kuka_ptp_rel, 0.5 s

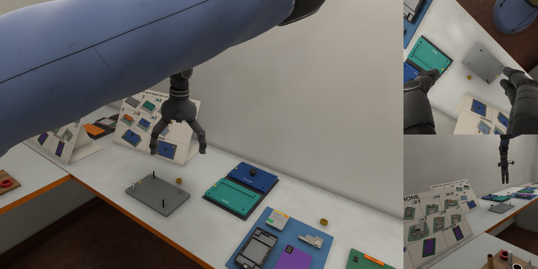R joints 116 35 -121 106 -70 17 36, 757 -209 235, -2 1 -100, -52 86 2, 139, tips 0 -81 177, 15 80 179, -15 80 179. Torso joints 730. Base. Camera 118 -641 695, 78 42 -47, 49 -87 4

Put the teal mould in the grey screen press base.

PTP_REL {A1 -5.25, A2 1.91, A3 -4.28, A4 -11.28, A5 2.69, A6 -1.24, A7 -39.84}
GRIP(141.7)
SET_thumb({thumb_x 0.0, thumb_y -6.0, thumb_z -2.0})
SET_index({index_x 0.0, index_y 4.4, index_z -2.1})
SET_middle({middle_x 0.0, middle_y 4.4, middle_z -2.1})
